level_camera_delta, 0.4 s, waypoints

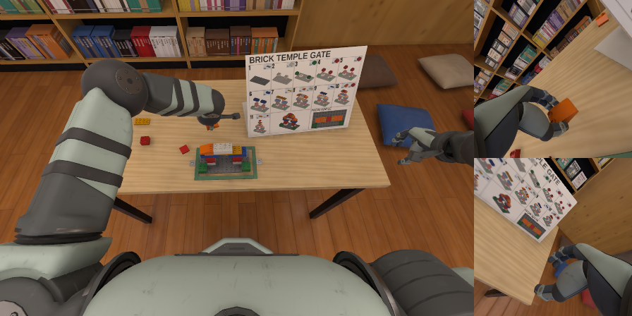R 441 485 274, -1 100 -1, 18 1 98, 44, tips 13 11 104, 20 67 105, 5 68 105, -8 34 55. L -104 626 478, -1 100 1, 37 1 -93, 26, tips 12 -19 104, 21 -57 105, 5 -58 105, -8 -35 48. Base. Head 0 62. Camera 1422, 0 88 47, 100 0 0

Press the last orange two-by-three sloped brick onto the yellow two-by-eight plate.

R500500500500500500499t500500500i500501500m500500500r500500500 L560446433499524500485t503475491i498514496m500512495r500499499 B500500500
